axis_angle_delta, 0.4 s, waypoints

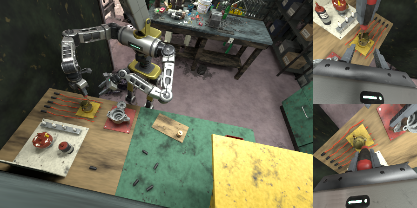R 524 -126 236, -1 0 -100, 7 100 0, 29. L 443 -60 217, 53 -58 -61, -74 -67 0, 56. Base. Camera 835 490 996, -52 -19 -83, -47 88 9

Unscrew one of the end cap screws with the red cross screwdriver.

right position: 0.1 0.0 0.4; rotation: 0.00 -0.01 1.00 16.7; gripper: 1.9
left position: 0.0 0.0 0.0; rotation: -0.06 -0.60 0.80 0.2
base: 0.0 0.0 0.0
